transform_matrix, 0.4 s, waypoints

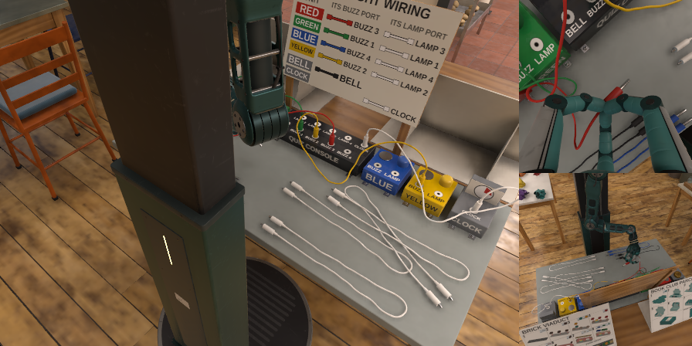R 267 148 80, 17 -22 -96, -94 -33 -9, 0, tips 0 -10 137, 5 3 134, -9 5 137. Base. Camera -417 -411 781, 57 43 -70, 60 -80 1
matrix: 0.300 -0.939 0.166 0.267 -0.918 -0.331 -0.219 0.148 0.261 -0.087 -0.961 0.080; gripper: 0.000; thumb: 0.000 -0.010 0.137; index: 0.005 0.003 0.134; middle: -0.009 0.005 0.137
base: 0.000 0.000 0.000

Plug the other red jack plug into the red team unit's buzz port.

matrix: 0.151 -0.955 0.256 0.307 -0.987 -0.159 -0.012 0.210 0.053 -0.251 -0.967 0.105; thumb: 0.000 0.004 0.126; index: -0.007 -0.004 0.123; middle: 0.009 -0.005 0.121
